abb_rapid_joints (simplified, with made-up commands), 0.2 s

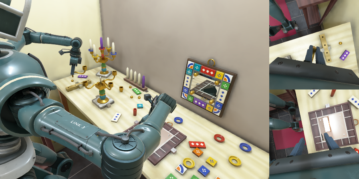R joints 90 77 -100 101 -68 71 -71, 417 -333 151, 0 42 -91, 100 0 0, 67. L joints 101 62 -109 99 96 -97 6, 410 364 174, -25 15 -96, 50 87 0, 11. Torso joints 403. Base. Camera 2 -711 707, 57 63 -53, 74 -67 1
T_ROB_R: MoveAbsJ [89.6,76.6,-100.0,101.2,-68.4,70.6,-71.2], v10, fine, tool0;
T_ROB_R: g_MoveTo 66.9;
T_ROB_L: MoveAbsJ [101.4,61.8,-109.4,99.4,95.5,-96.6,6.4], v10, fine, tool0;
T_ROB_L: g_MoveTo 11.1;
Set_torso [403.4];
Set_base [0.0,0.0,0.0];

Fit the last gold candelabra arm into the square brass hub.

T_ROB_L: MoveAbsJ [101.0,58.6,-105.9,95.4,103.1,-97.2,30.7], v200, fine, tool0;
T_ROB_L: g_MoveTo 0.2;
